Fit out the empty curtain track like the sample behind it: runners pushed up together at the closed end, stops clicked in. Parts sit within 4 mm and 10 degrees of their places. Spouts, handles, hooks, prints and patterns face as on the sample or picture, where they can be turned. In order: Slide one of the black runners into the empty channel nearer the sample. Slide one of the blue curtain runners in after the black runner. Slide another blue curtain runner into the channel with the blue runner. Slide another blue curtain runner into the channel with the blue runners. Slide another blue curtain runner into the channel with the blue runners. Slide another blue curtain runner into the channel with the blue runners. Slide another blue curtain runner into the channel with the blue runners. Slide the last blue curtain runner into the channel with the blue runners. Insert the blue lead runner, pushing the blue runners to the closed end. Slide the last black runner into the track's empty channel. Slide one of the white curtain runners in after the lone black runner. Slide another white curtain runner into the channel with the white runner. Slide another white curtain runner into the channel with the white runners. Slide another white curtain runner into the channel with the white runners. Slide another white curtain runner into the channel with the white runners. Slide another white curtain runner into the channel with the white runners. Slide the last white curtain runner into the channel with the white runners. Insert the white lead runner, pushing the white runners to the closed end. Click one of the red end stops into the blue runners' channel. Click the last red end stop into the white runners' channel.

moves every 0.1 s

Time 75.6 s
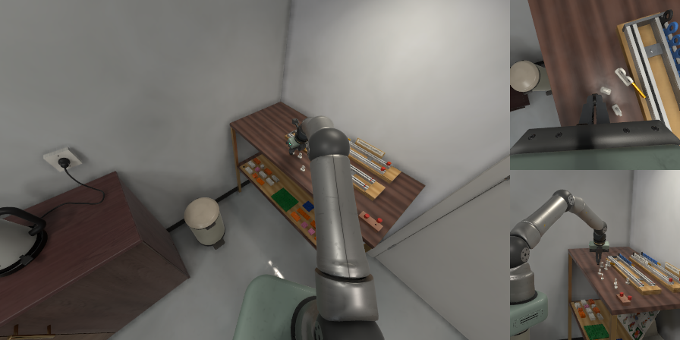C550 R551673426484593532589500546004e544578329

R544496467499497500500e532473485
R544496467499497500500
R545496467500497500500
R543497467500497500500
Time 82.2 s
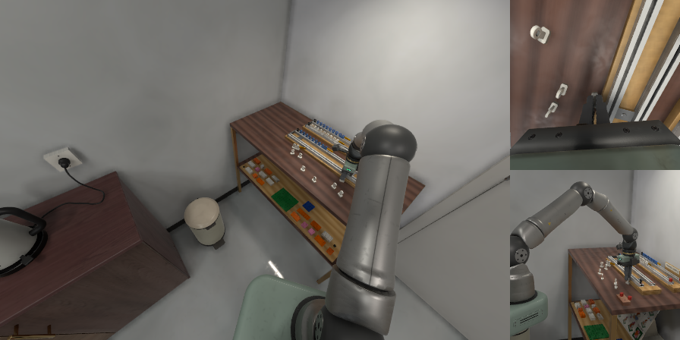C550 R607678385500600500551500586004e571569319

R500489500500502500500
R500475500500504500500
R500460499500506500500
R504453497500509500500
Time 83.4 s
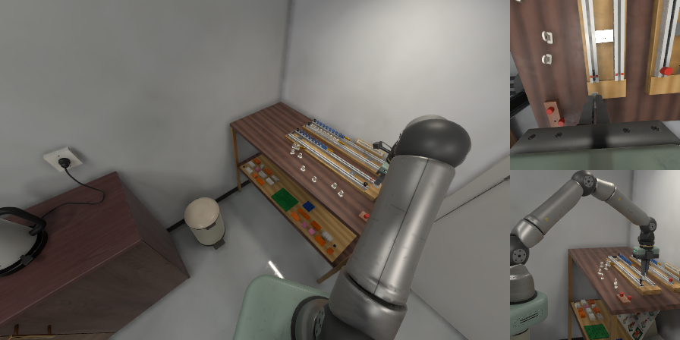C550 R633663365500600500578500562004e579558308

R501530499500500500500
R500523500
R500513500
hold
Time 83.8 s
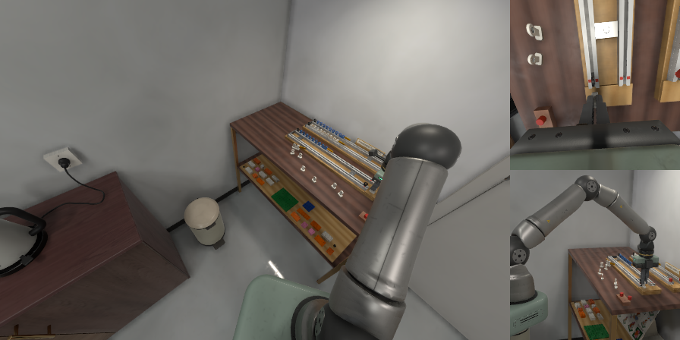C550 R633671365500600500578500562004e581562310

R500500500
hold
hold
R498502502
R496504505
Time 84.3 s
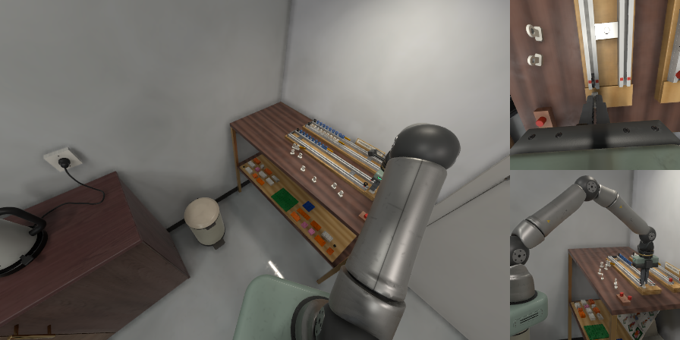C550 R633672366500600500578500562004e581563311

R493503509
R491501512
R488500515e497503504
R488500515
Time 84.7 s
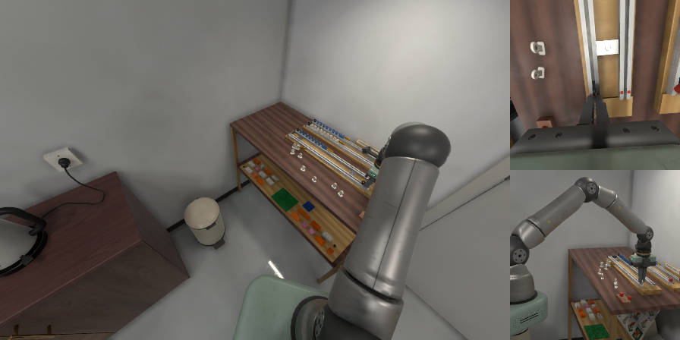C550 R629672371500600500578500562004e580564313

R493500510
R497500505500500500518
hold
hold
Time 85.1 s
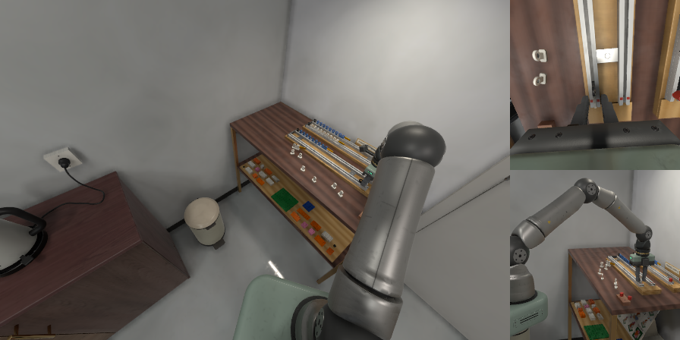C550 R627672373500600500578500562022e579565314

hold
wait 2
R500490500500501500500
R498480499500502500500
R491472497500506500500
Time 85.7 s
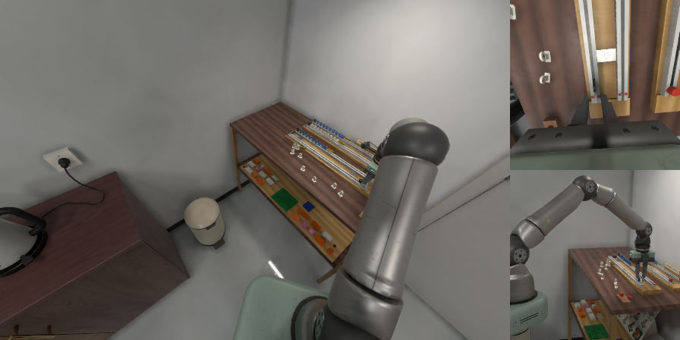C550 R626666373500600500580500560022e578563313

R481472494500510500500
R469489490500511500500
R459510487500510500500
R455520487500509500500
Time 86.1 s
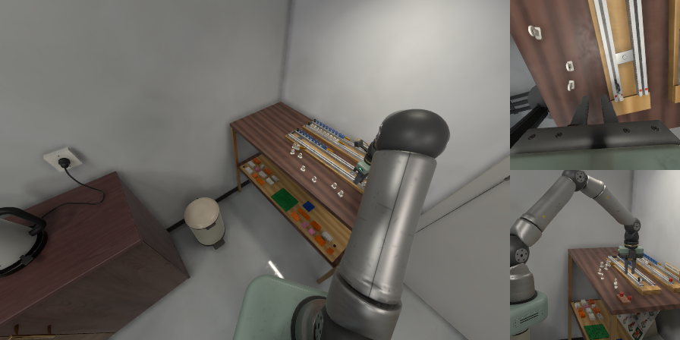C550 R611665368500600500588500547022e569554309

R458520487500509500500
R469518490500508500500
R481515494499506500500
R491508497
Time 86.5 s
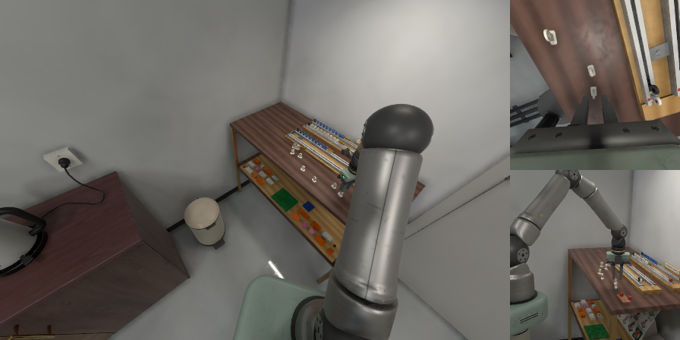C550 R600672364500600500593500537022e561552309

hold
hold
hold
R500514500
R501525499
